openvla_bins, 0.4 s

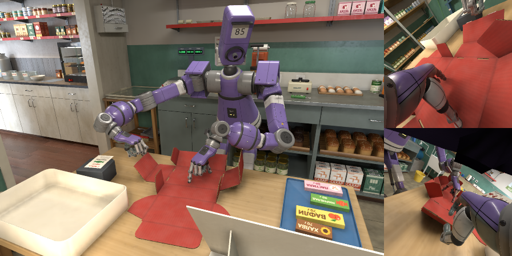R -239 132 1132, 28 92 26, 92 -19 -34, 13, tips 17 27 106, 17 67 108, 6 43 74, -10 40 66. L 34 207 1080, 2 94 34, 77 -23 59, 72, tips 15 13 123, 15 -104 124, 6 -43 74, -10 -40 66. Base. Camera 580, -3 -94 -34

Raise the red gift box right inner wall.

144 153 133 128 128 128 35 128 128 128 128 128 128 128 128 128 128 128 128 128 128 128 128 128 128 153 128 128 128 128 128 128 128 128 128 128 128 128 128 128 128
